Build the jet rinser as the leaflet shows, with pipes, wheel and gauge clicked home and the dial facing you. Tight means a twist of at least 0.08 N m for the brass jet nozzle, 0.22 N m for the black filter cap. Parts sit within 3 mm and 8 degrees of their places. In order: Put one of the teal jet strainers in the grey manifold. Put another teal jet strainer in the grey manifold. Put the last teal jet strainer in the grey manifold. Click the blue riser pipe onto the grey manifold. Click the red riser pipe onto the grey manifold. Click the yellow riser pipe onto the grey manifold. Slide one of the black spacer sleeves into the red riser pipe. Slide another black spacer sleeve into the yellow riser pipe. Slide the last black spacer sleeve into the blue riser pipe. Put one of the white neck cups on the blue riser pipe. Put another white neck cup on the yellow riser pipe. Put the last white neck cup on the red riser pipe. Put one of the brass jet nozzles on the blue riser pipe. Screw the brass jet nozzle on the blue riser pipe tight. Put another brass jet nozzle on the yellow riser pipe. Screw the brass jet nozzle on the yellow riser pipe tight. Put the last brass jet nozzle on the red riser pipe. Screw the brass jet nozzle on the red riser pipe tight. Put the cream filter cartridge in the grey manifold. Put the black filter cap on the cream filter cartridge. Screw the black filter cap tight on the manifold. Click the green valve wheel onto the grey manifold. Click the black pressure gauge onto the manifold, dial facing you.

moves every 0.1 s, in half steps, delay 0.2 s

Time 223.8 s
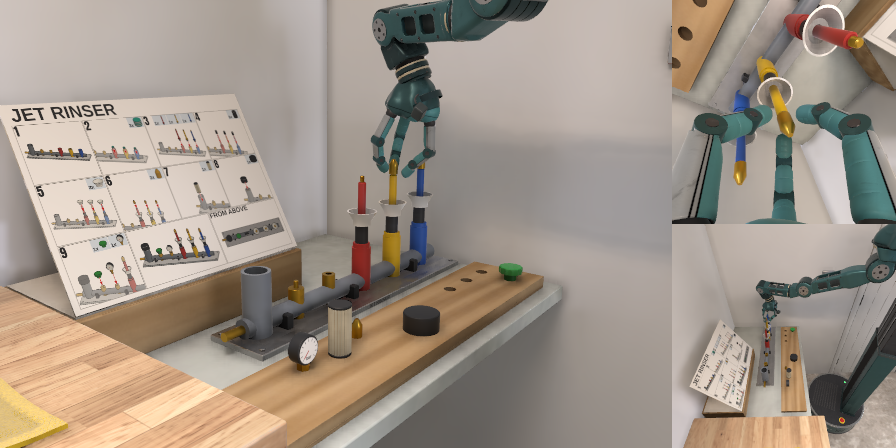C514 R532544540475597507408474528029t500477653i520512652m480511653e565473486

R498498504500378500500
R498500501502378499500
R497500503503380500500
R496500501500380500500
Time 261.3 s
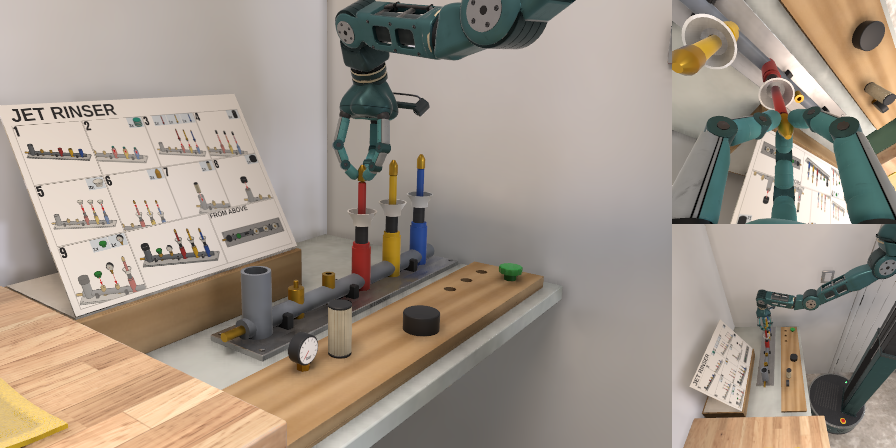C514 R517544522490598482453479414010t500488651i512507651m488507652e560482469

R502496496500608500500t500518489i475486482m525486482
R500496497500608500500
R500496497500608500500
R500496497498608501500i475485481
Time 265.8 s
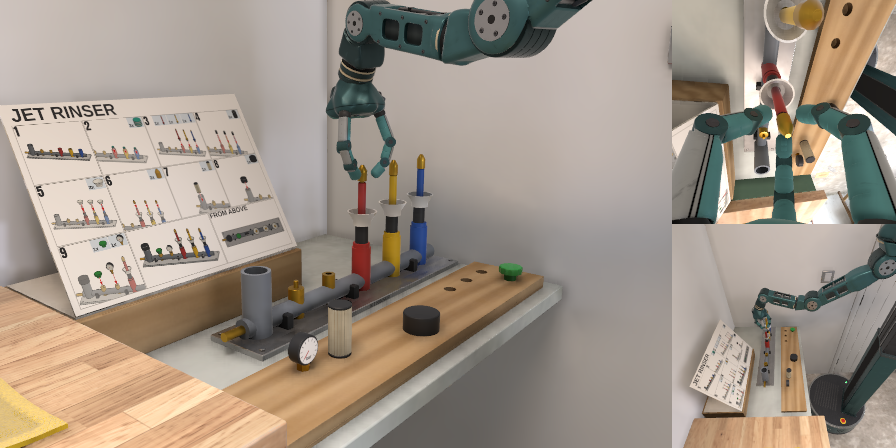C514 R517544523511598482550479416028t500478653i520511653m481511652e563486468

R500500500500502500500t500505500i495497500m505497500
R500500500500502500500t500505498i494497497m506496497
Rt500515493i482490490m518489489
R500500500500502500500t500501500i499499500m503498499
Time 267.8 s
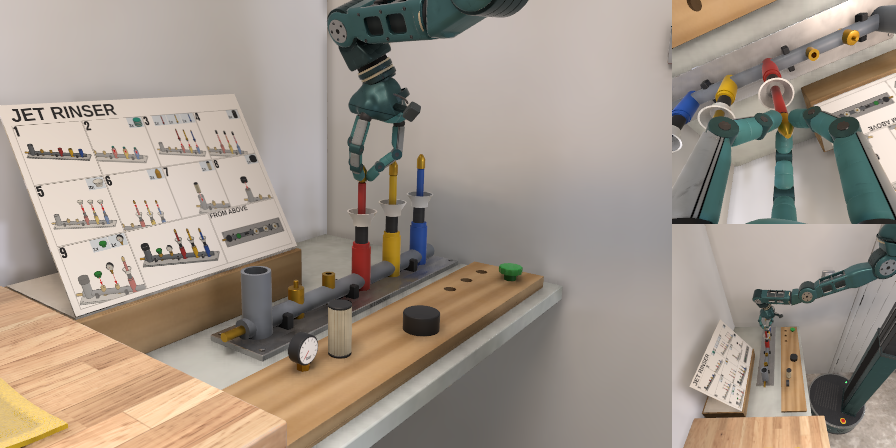C514 R517544522479598504404479516010t500488651i512507652m487507652e555470475

Rm517491490
Ri484491490m516491490
hold
Rt500508496i487493493m513493493
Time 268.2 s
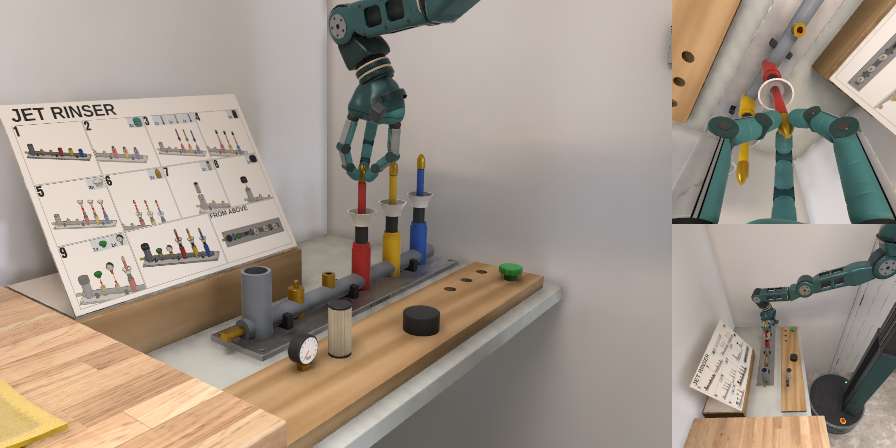C514 R517544521483598511417479552010t500488651i512507652m487507652e555465477

Rt500503499i495497498m504498498e497488505
Rt500499500i501500500m499500500
R500498503500498500500t500499500m499501500
R500500503500490500500t500498500i501501500m499501500
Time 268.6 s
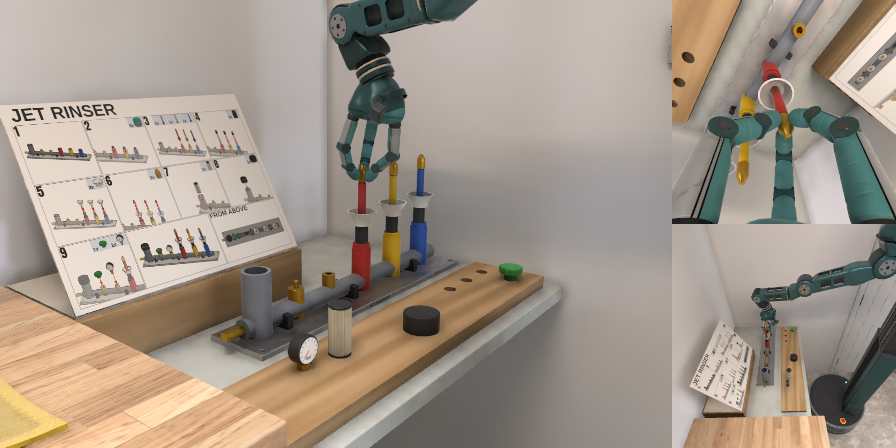C514 R517544522483598511417480552013t500487652i513508652m486508652e554464477

R498500504498458501500t500498499i501501499m498501499e505520491
R500500506500420503500t500493500i504502499m495503500
R501500504500398500500t500492500i505503499
R500500503500392500500
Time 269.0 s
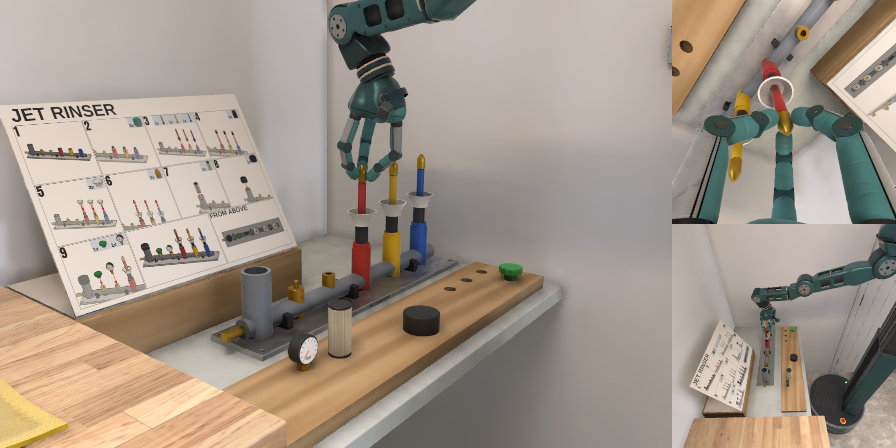C514 R517544522480598506406479527019t500483652i516509652m484509652e555468476

R498500501500392500500t500497501i502501501
R498502501500392500500
R498500501500392500500
R497500503500390500500t500501500
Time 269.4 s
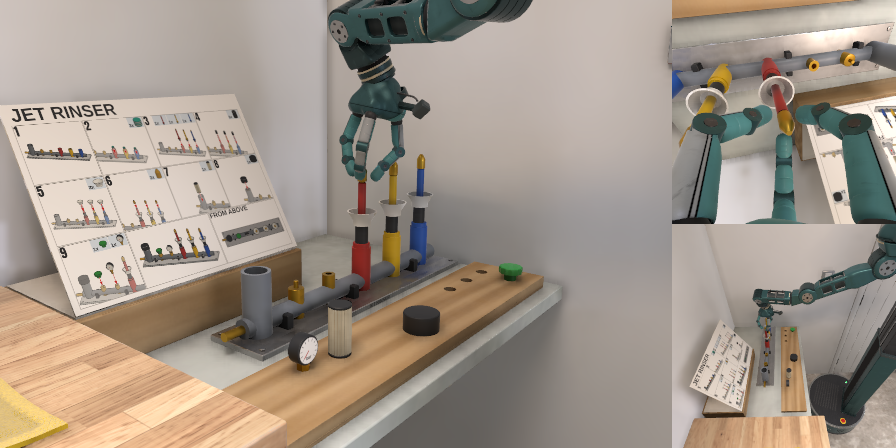C514 R517544522481598490413479456028t500477653i520511652m481511652e557477472

R498502501501390502500
R497500500501392502500
R497500500500392500500
R496500501502392499500
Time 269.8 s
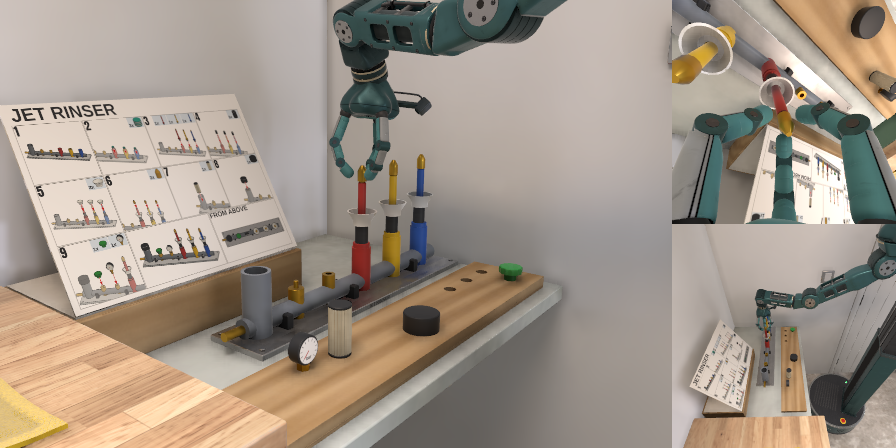C514 R517544523493598480468479408028t500478653i520511653m481511652e560483469

R497500500500392500500
R499500498501398502500
R500500503501434502500
R501502502
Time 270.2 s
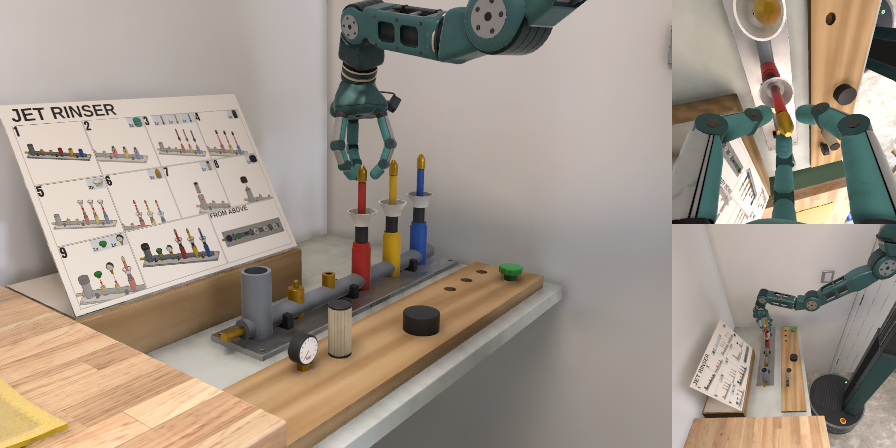C514 R516544522509598481540479411028t500478653i520511653m481511652e562486468

R500500500500496500500
hold
hold
hold
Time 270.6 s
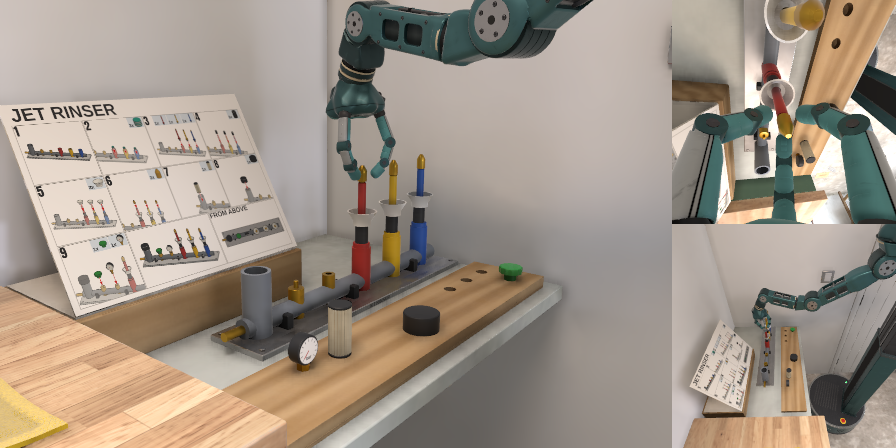C514 R517544523511598483550479416028t500478653i520511653m481511652e563486468

hold
R502500499
R503502497
hold
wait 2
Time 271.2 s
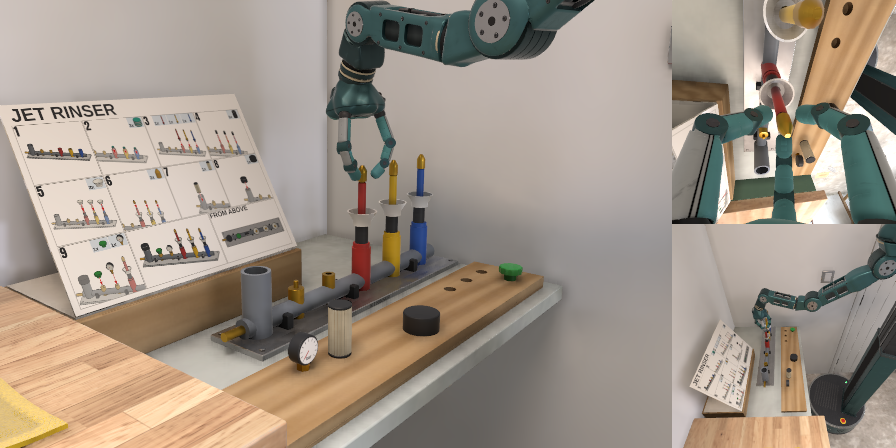C514 R517544522511598482550479416028t500478653i520511653m481511652e563487468

Rt500505500i495497500m504498500
R500500500500502500500
Rt500505500i495497500m504498500
R500500500500502500500t500505500i495497500m504498500
R500500500500502500500t500501499i498499499m501499499
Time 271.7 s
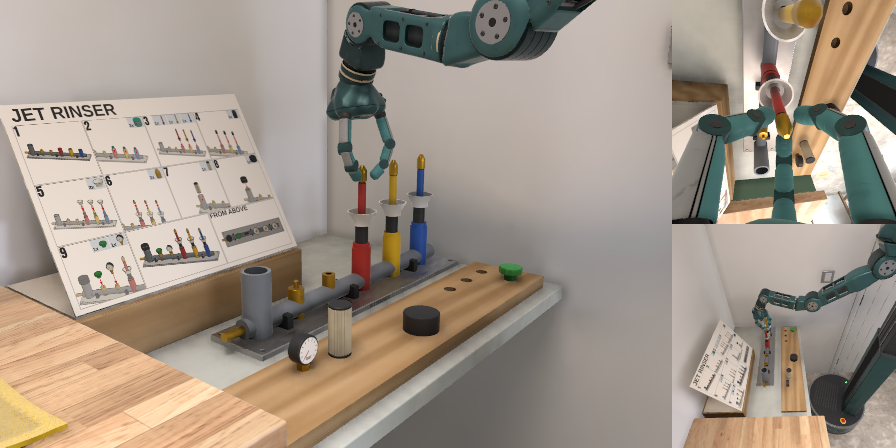C514 R517544522511598482550479416021t500481653i517510653m483510652e563487468

Rt500510495i488493493m512493494
R500500500500502500500t500517491i479488486m521488487
R500498500500508500500t500522488i474485481m526485482
R501498502500540500500t500525484i469482474m532482474
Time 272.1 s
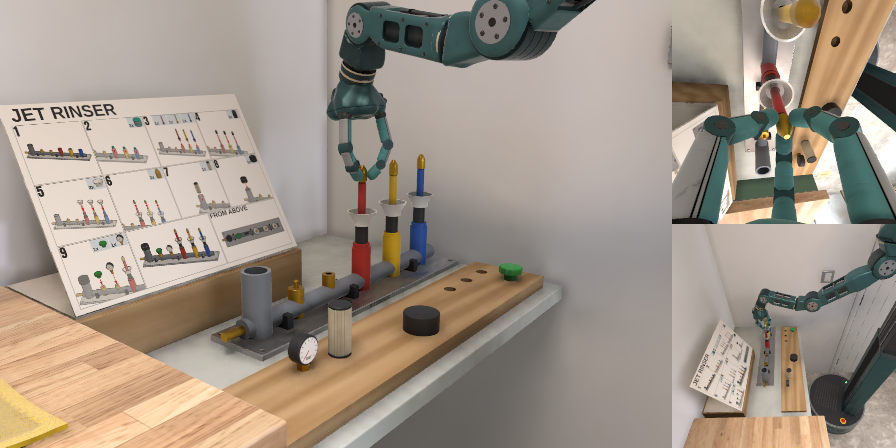C514 R517545522510598482548479415011t500486651i511507651m487508651e563487468

R503496500500576500500t500524485i471483476m531482475
R503496500500600500500t500522486i472484477m530483476
R503496500500608500500t500521487i473485478m530483477
R502496499500608500500i473485479
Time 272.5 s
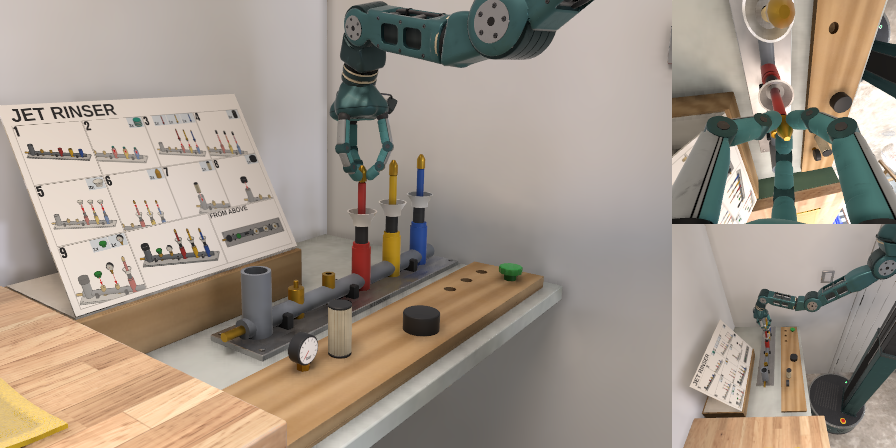C514 R517545522503598480516479403008t500488651i510506651m487507651e562486468

R502496499500608500500
R502496499500610500500m529483478
R502496499500610500500
R502496499500608500500t500520488i474485480
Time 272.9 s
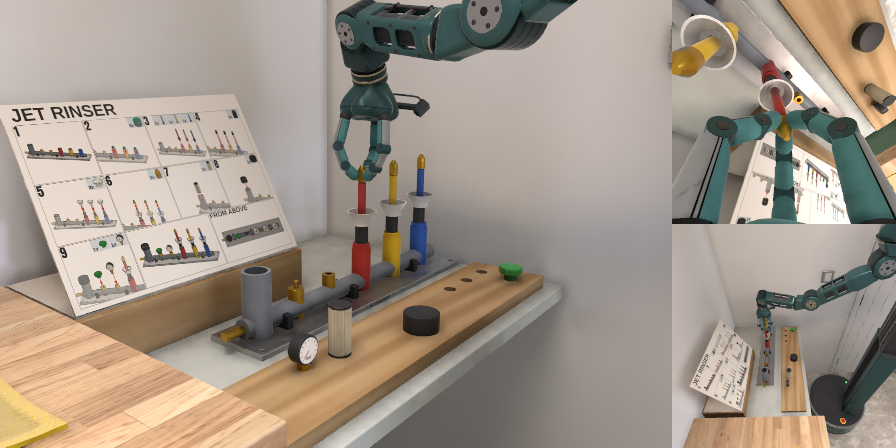C514 R517545522490598482453479414009t500488651i510506651m487507651e560483469

R502496499498608501500
R502496499498610501500m528484478
R500496500498610501500i474486480
R500496500498608501500e486442527
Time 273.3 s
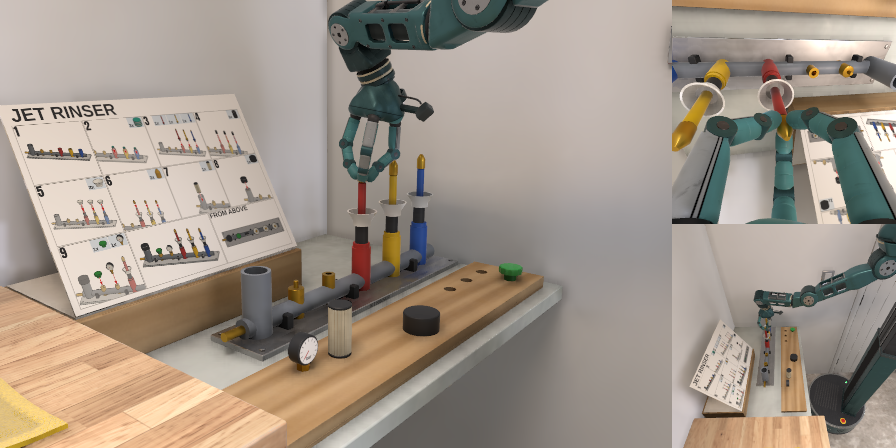C514 R517545522479598496404479480009t500488651i510506651m487507651e557475473

R500496500498602501500
R503496500498568501500
hold
R503496503498506501500
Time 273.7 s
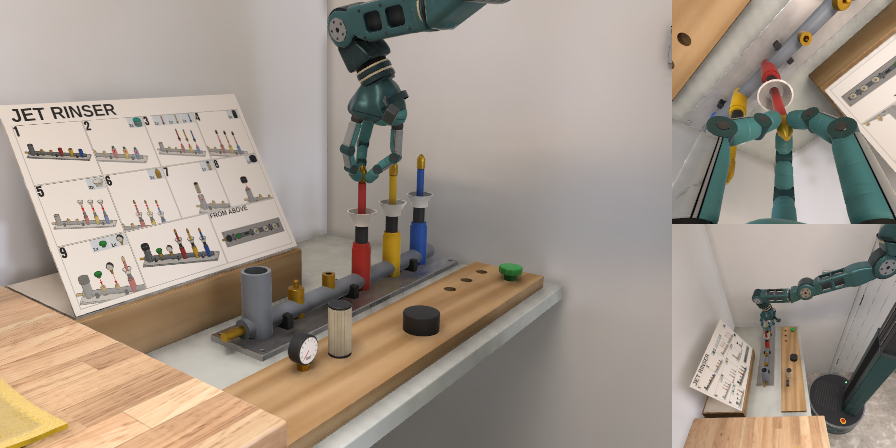C514 R517545521481598509411479542009t500488651i510506651m487507651e555467476

hold
R503496503500500500500
Ri473486480e503500500
Ri473486480m529484478
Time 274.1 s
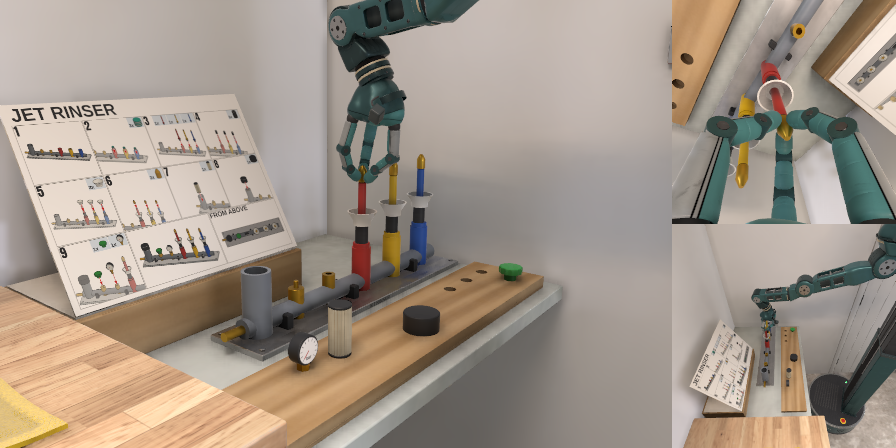C514 R517545521483598511417479552009t500488651i510506651m487507651e555465477

Ri473486480
Rt500515492i479489486m522487485
Rt500505498i492496496m508495496
Rt500499500i501500500m499500500
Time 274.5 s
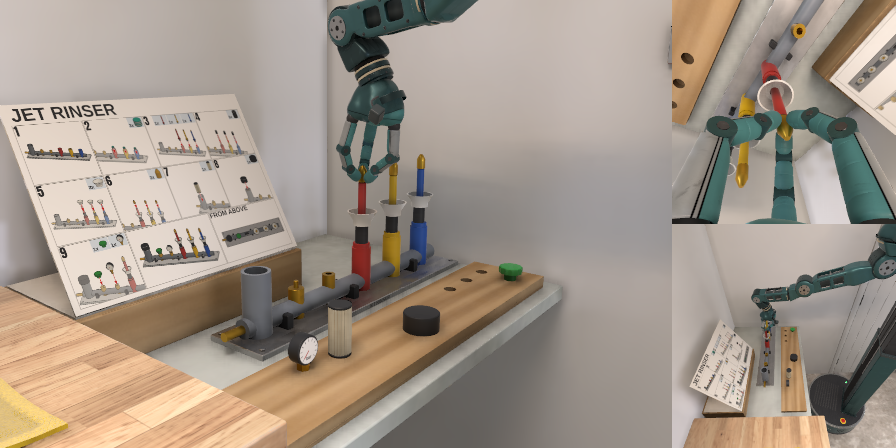C514 R517545521483598511417480552009t500488651i510506651m487507651e554465477

R503498503500498500500t500499500
R503498503500490500500t500499499i501500499m499501499e504504499
R503498503498456501500t500498499i501500499m498501499e505526491
R501500504498420501500t500495500i503502499m496502500
R500500503500398500500t500494501i505503500m496502501
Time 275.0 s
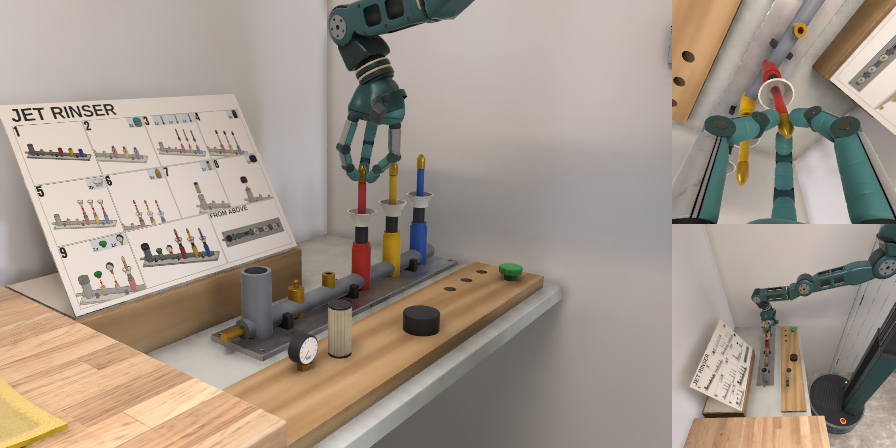C514 R518544522482598510415480548015t500486651i514508652m486508651e555466476

R500502503500394500500t500495501i505503500m497502501
R500502503500392500500t500497501m498501501
R500500503500392500500t500498501i501501501
R498500501500392500500
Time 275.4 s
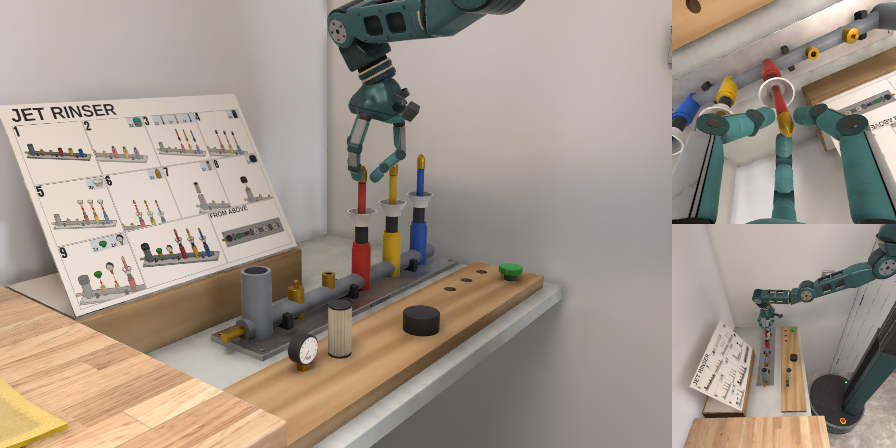C514 R518544522480598496404479482025t500479652i519511652m482510652e556474473

R496500501500392500500
R496500501501390502500
R497500500501390502500
R497500500500392500500
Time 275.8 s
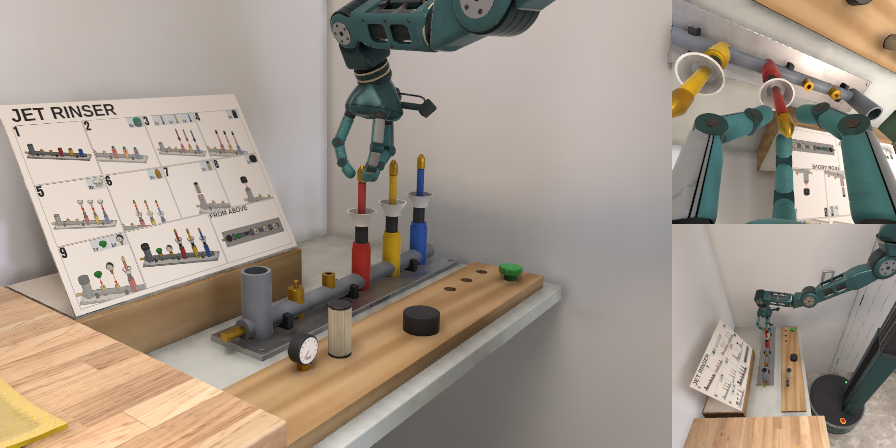C514 R517544522488598483443479420027t500478652i520511653m481511652e559482469

R497500500500392500500
R497502500500392500500
R500500500501398502500
R500500500501434502500
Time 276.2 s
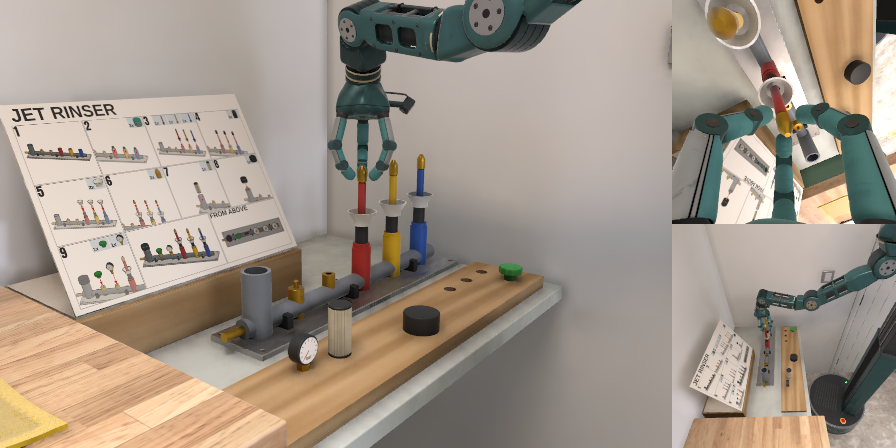C514 R517544522503598479514479403027t500478652i520511653m481511652e562486468

R501500502500474500500
R500500500500496500500
hold
hold
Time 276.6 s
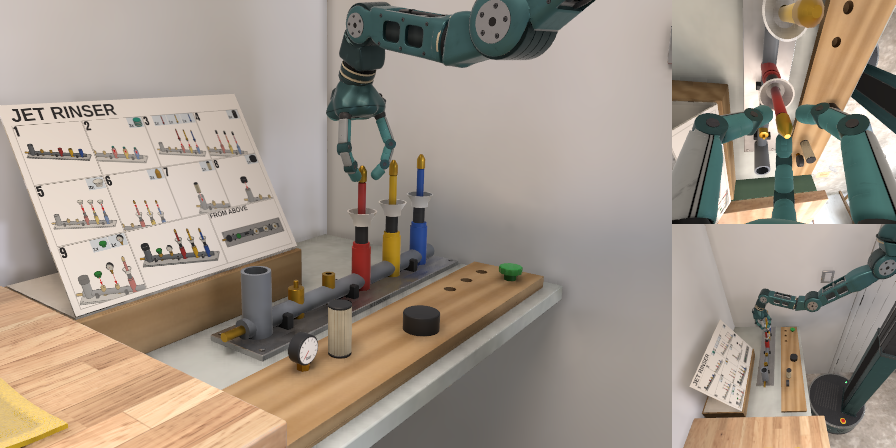C514 R517545522511598482550479416027t500478652i520511653m481511652e563487468

Rt500503500i497498500m502499500
Rt500505500i495497500m504498500
R500500500500502500500t500505500
Rt500505500i495497500m504498500
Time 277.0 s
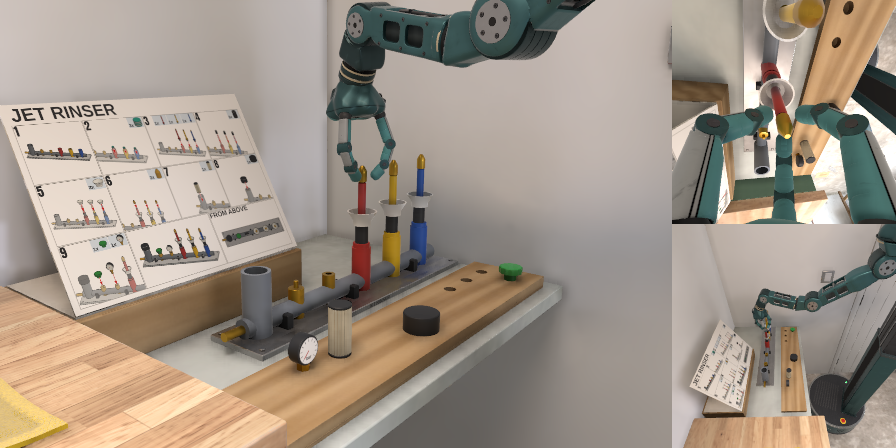C514 R517544522510598482550479416023t500481653i517510653m483510652e563487468

R500498500500502500500t500502500i498499499m502499500
R500498500500502500500t500509496i488493493m511494494
Rt500518490i477487484m523487485
R501500502500510500500t500522487i473484480m527484480
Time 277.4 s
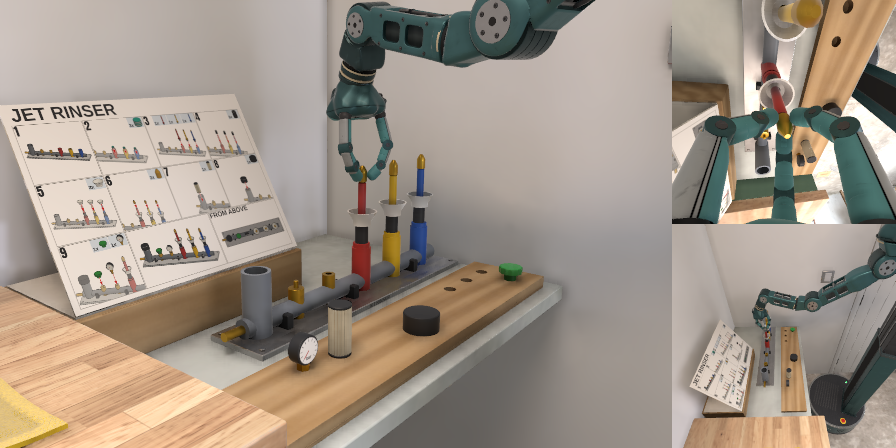C514 R517544522510598482549479415013t500485652i513507652m486508652e563487468

R503498500500542500500t500523486i471483478m529484479
R506498500499576498500t500523486i469482476m529483477
R506498500499598498500t500521488i472484479m526485481
R506498500500606500500t500519489i474485481m524486483
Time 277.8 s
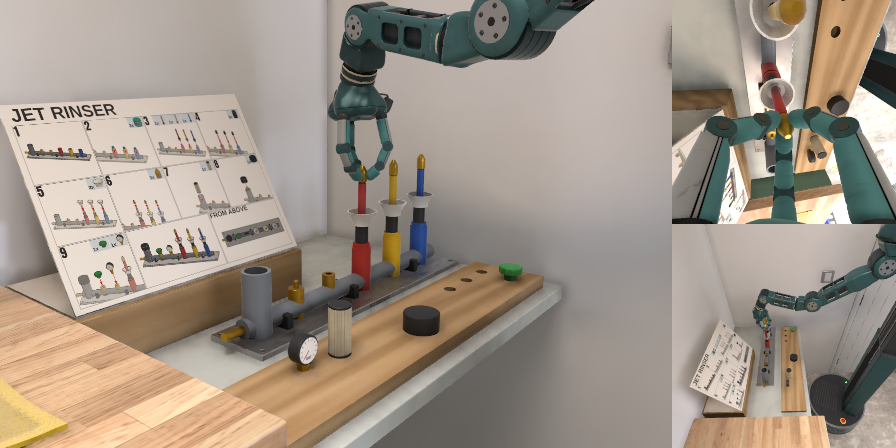C514 R517545522505598480524479405009t500488651i512507651m489507651e562486468

R504498499500608500500t500520488i472484478m527485480
R506498498500610500500t500521487i471483477m527485479
R503498497499610498500t500520488i471483478m527485480
R503498497499608498500i472484478m527485480
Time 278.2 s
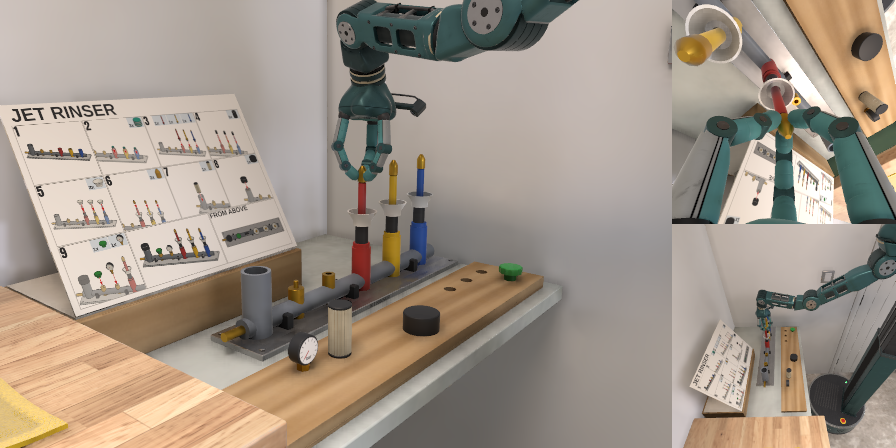C514 R517545522489598482453479414009t500488651i512507651m488507651e560483469

R503498497500608500500m526485480
R502498496500608500500
R502498496500608500500
R502498496500608500500
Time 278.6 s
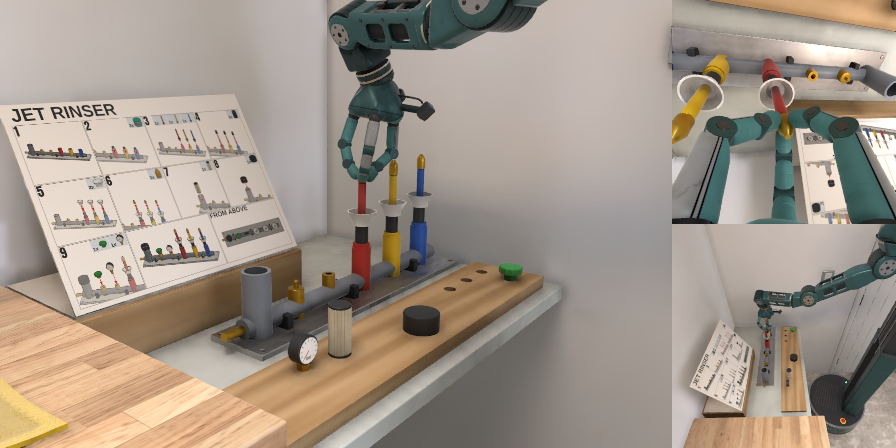C514 R517545522480598494407479471009t500488651i512507651m489507651e557476472

R500498497500610500500
R500498497498602501500e492446525
R502496499498566501500i472484479m526486481
R502496499500528500500
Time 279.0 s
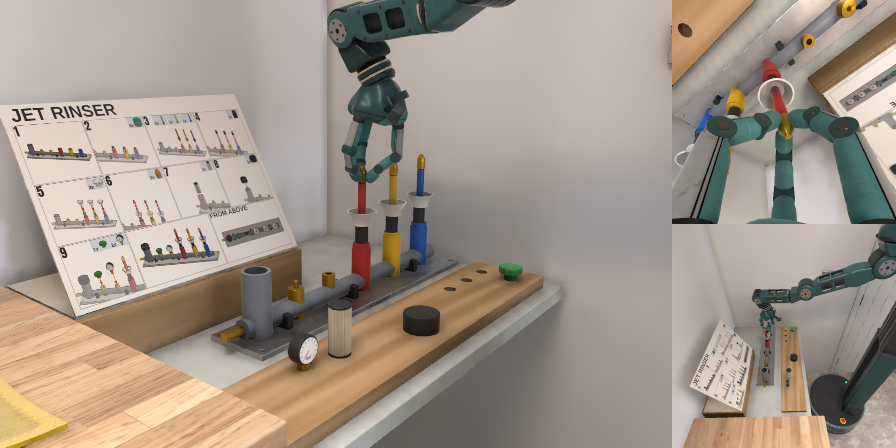C514 R517545522481598509412479542009t500488651i512507651m489507651e555467476

hold
hold
Rt500515492i478487485m520489487
R501498502500498500500t500505498i492495496m507496496
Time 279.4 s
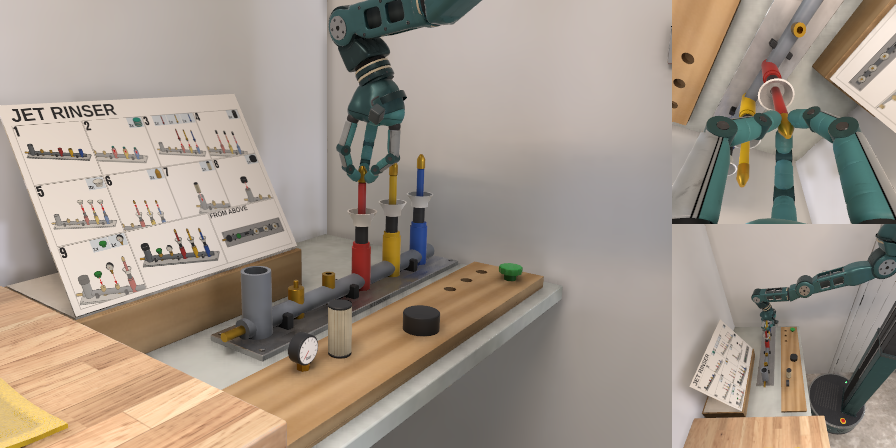C514 R517545522483598511418480553009t500488651i512507651m488507651e555466477

R501498502500496500500t500499500i501500500m499500500e500490503
R501498502500490500500t500499500e503502497
R501500502500458500500t500498499i501501499m499501499e507524489
R500500503500420500500t500498499i501501499m499501499
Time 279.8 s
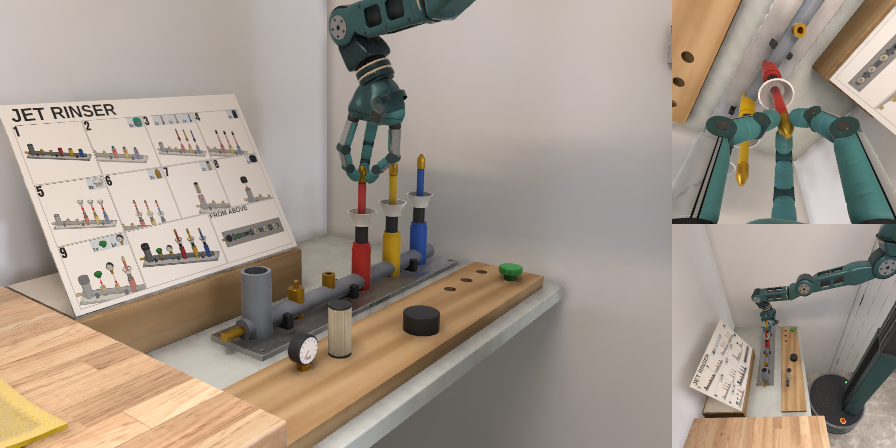C514 R517545522482598511416479550013t500486651i514508652m487508652e554465477

R500500503500398500500t500495500i504502499m496502500
R501500504500394500500t500494501i505503500m495503501
R500500503500392500500
R500500503500392500500t500497501i502501501
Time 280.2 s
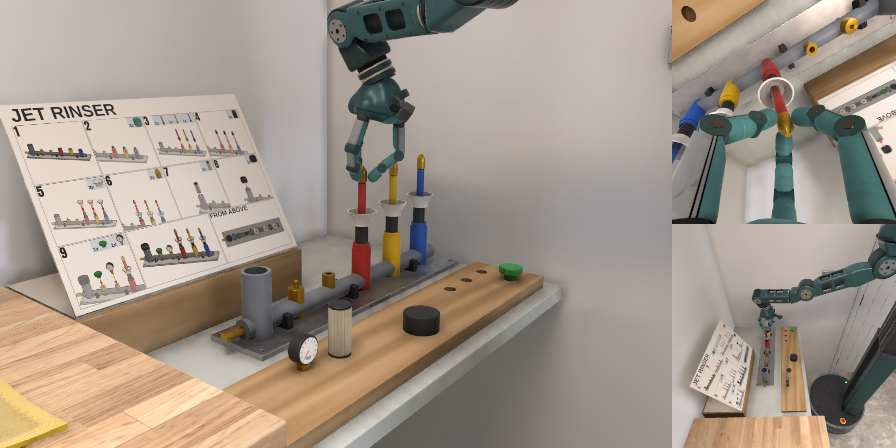C514 R518545522479598498403479491021t500481651i517510651m484509651e556473474

R498500501500390500500
R497500503500390500500
R496500501500392500500
R497502500500392500500t500499500
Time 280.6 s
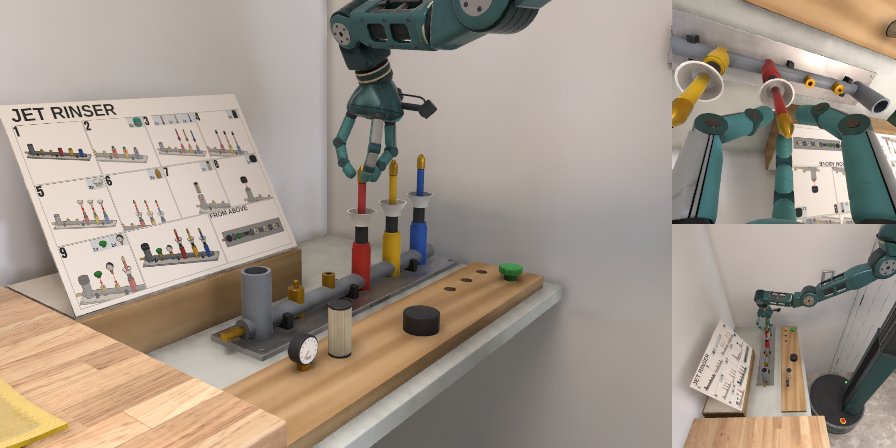C514 R517544522485598485429479432027t500479652i519511652m481511652e558478471

R497500500501392502500
R497500500501392502500
R497500500500392500500
R498500501500398500500
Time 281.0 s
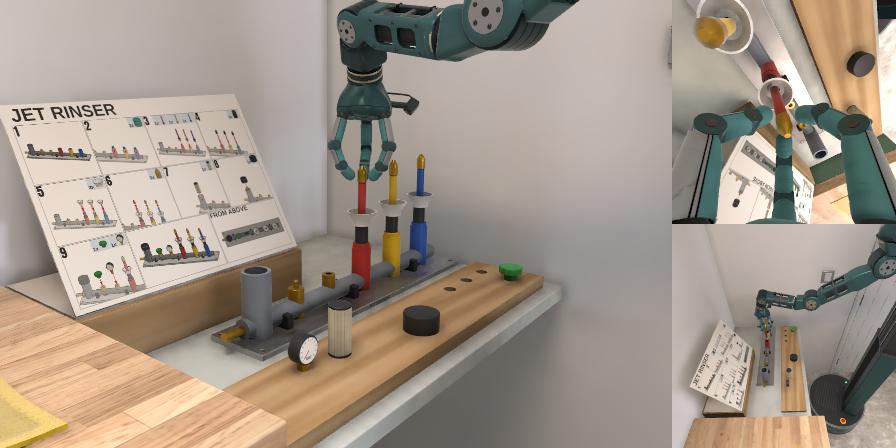C514 R517545522501598479505479402027t500478652i519511652m481511652e561485468

R500500500501434502500
R501500502501472502500
hold
R500500500
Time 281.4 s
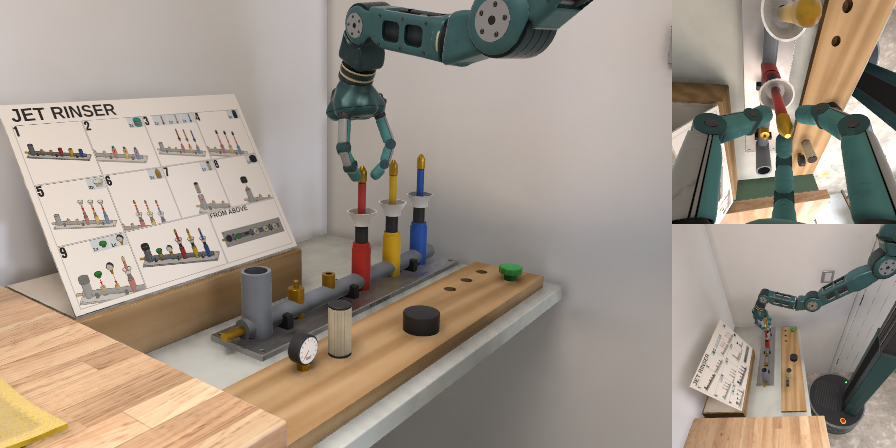C514 R517545522511598483550480416027t500478652i519511652m481511652e563487468

Rt500502500i498499500m501499500
R502500499499502498500t500504500i496498500m503498500
hold
R500500500500502500500t500504500i496498500m503498500
Rt500504500i496498500m503498500
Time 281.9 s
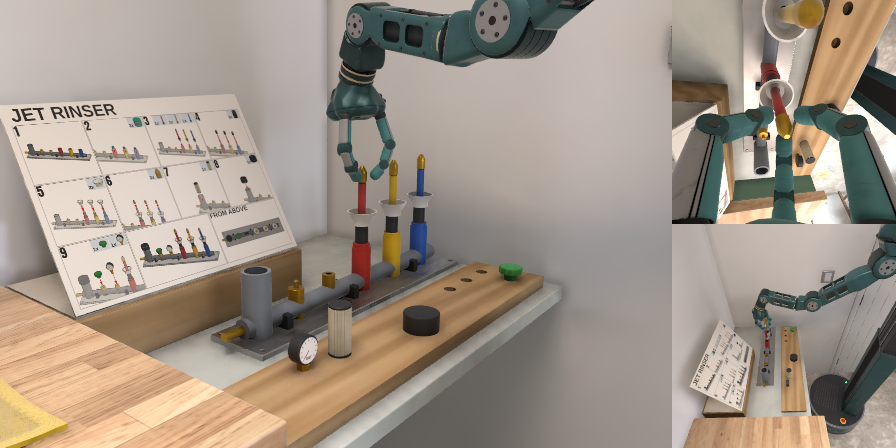C514 R517544522511598482550479416021t500481652i516509652m483510652e563486468

R500500500500502500500t500504500m503498500
R500498500500502500500t500500501i499499499m501500500
R500498500500502500500t500508496i489493493m511494494
R500500500500510500500t500516491i479488486m520488487
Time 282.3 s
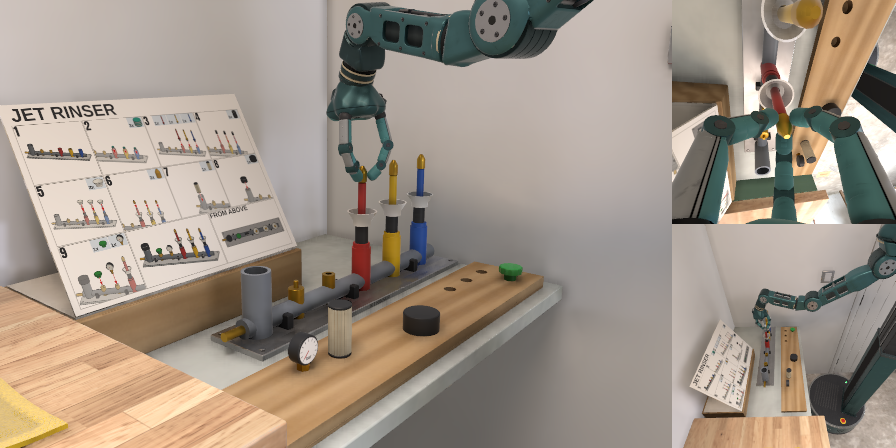C514 R517545522511598482549479415015t500485652i513508652m486508652e563486468

R501500502500542500500t500518490i477487485m522487485
R503498500500576500500t500518490i476486483m524486483
R503498500500598500500t500519488i475485481m526485480
R503498500500606500500t500520487i473485479m528484478
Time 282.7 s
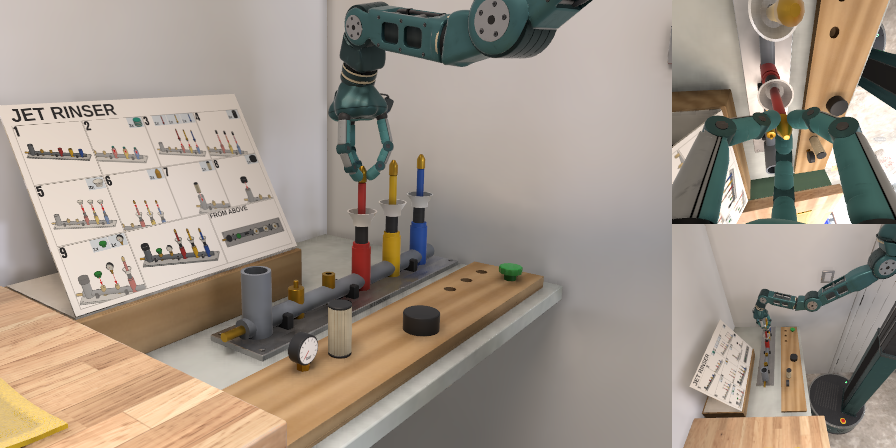C514 R517545522505598480524479405010t500487651i511506651m487507651e562486468

R503498500500608500500t500523485i470483476m531482475
R503498500500610500500t500525483i467481471m534480470
R502496499500610500500t500526482i466481469m536479468
R502496499500610500500
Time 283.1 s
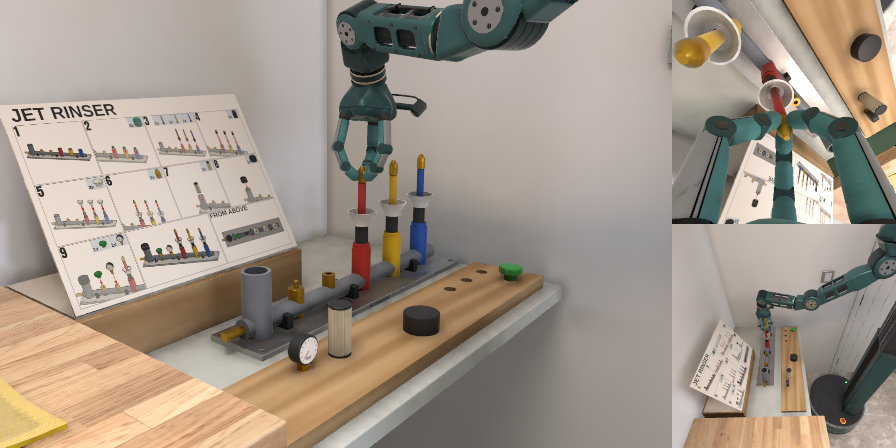C514 R517545522492598481462479410009t500488650i510506650m487507651e560484469

R502496499500608500500i466481469m536479467
R502496499500608500500i465481468m537479466
R500496500500608500500
R500496500498610501500
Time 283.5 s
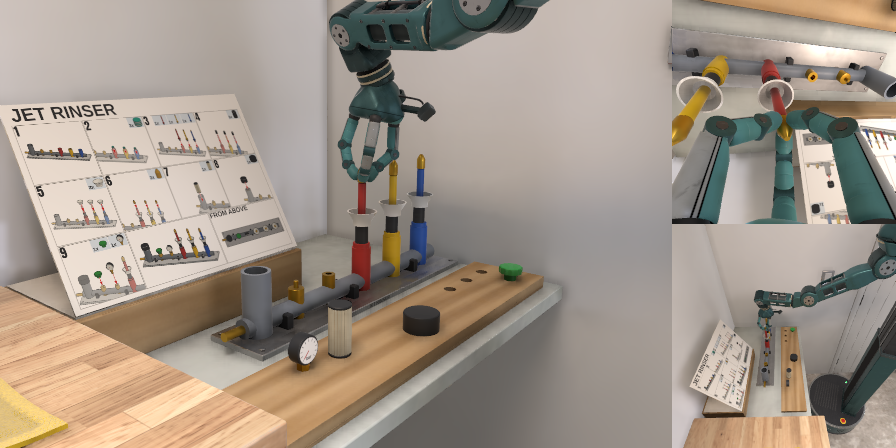C514 R517545522481598492410479462008t500489650i510506650m487507651e558478471

R500496500498610501500t500526482i465480467m537479465
R500496500498602501500
R503496500500568500500
hold
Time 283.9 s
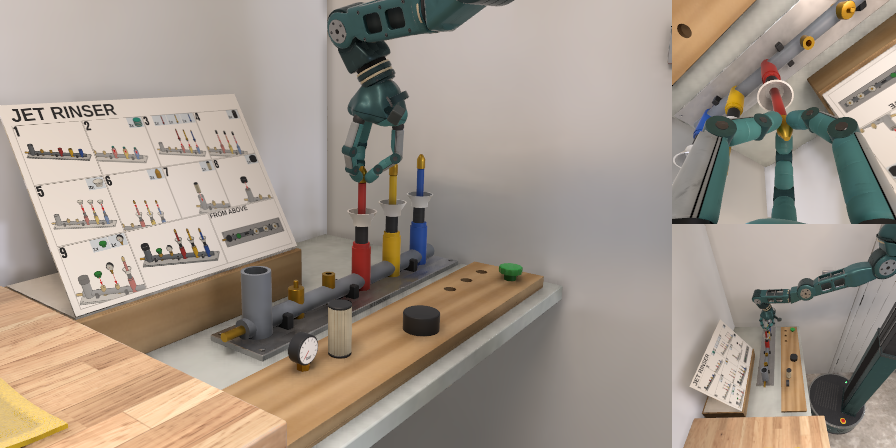C514 R517545521481598509411479542008t500489650i510506650m487507651e555467476

R503496503498506501500
hold
Rt500526483i464481467
Ri464481467
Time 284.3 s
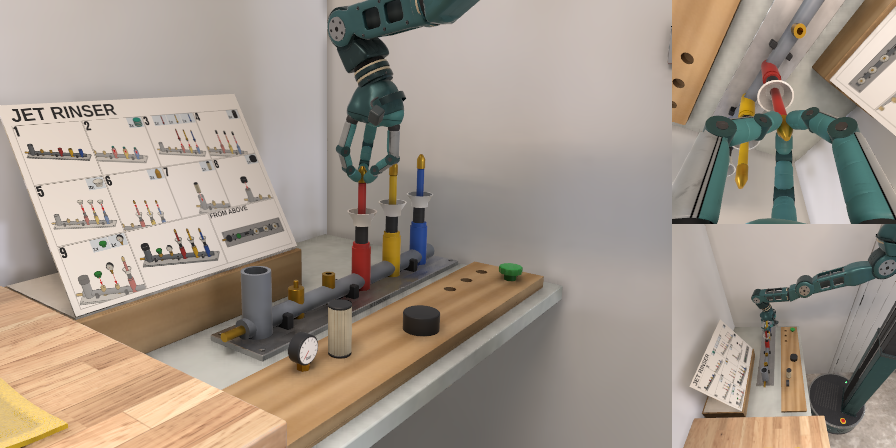C514 R517545521483598511417480552008t500489650i510506650m487507651e554464477

Rt500520488i471485477m530483476
Rt500507497i489494494m512493494
Rt500499500i500500501m500500501
R503496503501498502500i501500500m499500500
R503498503500490500500t500499499i501500499m499501499
R503500503498456501500t500498499i500500498m498501499
